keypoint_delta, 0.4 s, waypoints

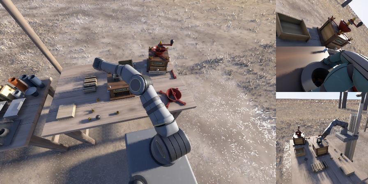R -153 590 573, 2 100 2, 75 -2 66, 67, tips 18 -1 105, 21 84 106, 3 74 105. Base. Head -11 54. Camera 1525, 0 81 58, 100 0 0

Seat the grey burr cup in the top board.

R509496491495499528473500507t496527500i496484502m501495500 B500500500 E500499
